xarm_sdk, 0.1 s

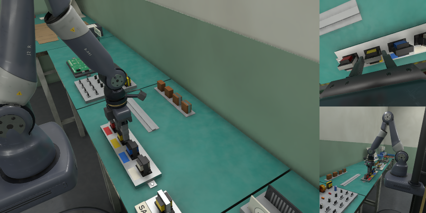R 354 16 55, 0 0 -100, 0 -100 0, 54. Base. Camera 170 -627 618, 38 72 -58, 87 -49 -5
arm.set_servo_cartesian([353.7, 15.6, 55.4, -180.0, -0.3, -0.3])
arm.set_gripper_position(420)
base.move(0.0, 0.0, 0.0)

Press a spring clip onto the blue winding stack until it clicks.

arm.set_servo_cartesian([353.6, 15.3, 65.7, -179.9, -0.3, -0.3])
